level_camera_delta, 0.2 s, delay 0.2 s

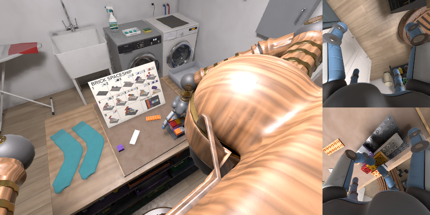R 116 716 538, -4 100 0, 49 2 -87, 17, tips 0 -18 164, 116 0 177, 0 19 163, -115 0 177. L -706 598 -107, 0 100 0, 65 0 76, 195, tips 0 110 179, 110 0 179, 0 -110 179, -110 0 179. Base. Head -50 48. Camera 1665, 0 75 66, 100 0 0

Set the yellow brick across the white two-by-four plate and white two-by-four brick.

R500501500500500500498t500499500i500500500m500501500r499500500 L500500500500500500500 B500500500
